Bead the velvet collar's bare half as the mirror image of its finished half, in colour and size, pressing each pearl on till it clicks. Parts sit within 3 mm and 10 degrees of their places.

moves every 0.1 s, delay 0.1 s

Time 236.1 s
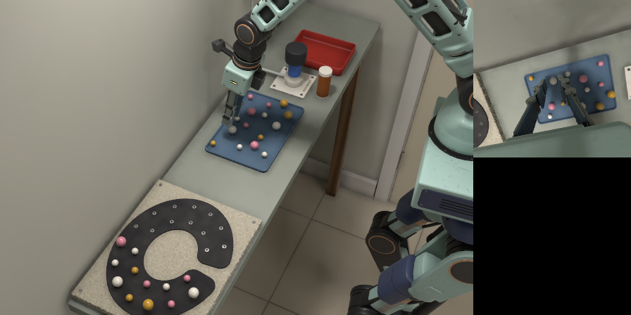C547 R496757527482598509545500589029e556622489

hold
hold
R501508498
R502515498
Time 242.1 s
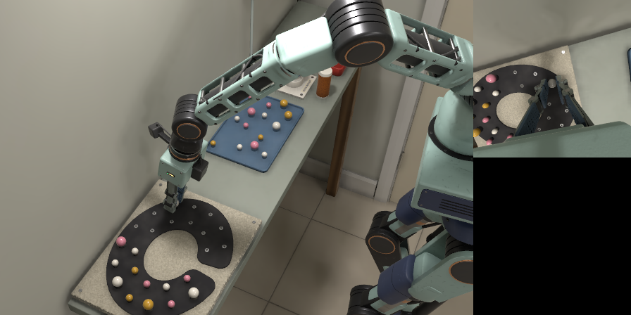C547 R464760465481598509545500589029e546638450

hold
R502494503
R507485508500499500500
R516481517500496500500
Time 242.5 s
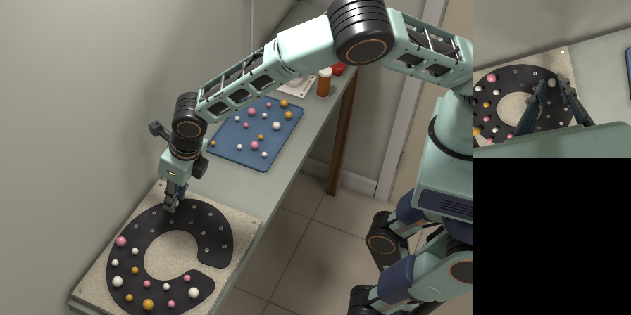C547 R466757467481598509544500590029e548635451

R527486529500490500500
R534492536500486500500
R536497539500484500500
R537499539500483499500
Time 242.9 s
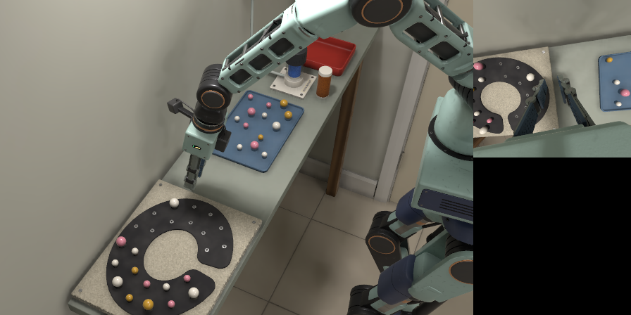C547 R479753481479598505527500596029e554623464

R537500539500483499500
R537500539500484499500
R537500538500484499500
R537501539500483499500
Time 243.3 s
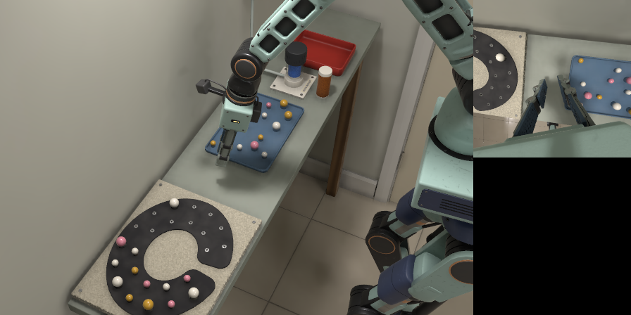C547 R495753497479598500502500600029e562615483

R537503539500483500500
R532507534500487500500
R525512526
R515511515500498499500
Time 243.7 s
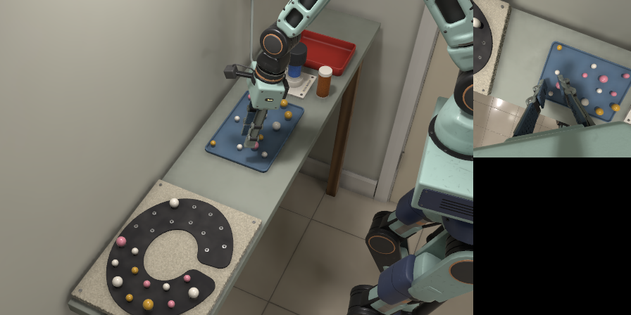C547 R509756512479598496484500599029e568614499

R506506507
hold
R500500500
hold
